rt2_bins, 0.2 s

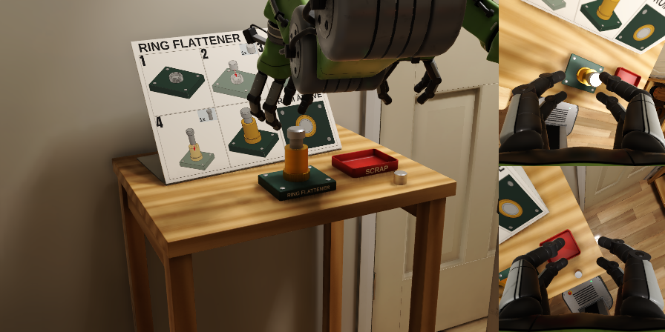R 515 -238 159, 35 -19 -92, -48 -88 0, 49, tips 18 -33 147, 18 32 147, -18 32 147, -18 -32 147. L 512 39 162, 34 -14 -93, 27 -93 23, 49, tips 18 33 147, 18 -32 146, -18 -32 146, -18 32 146. Base. Camera -423 559 448, 85 -41 -34, -44 -90 -3

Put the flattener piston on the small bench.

0 128 128 128 128 128 128 156 128 128 128 128 128 128 128 128 128 128 128 128 128 115 129 153 116 61 155 128 128 128 128 128 128 128 128 128 128 128 128 128 128 128
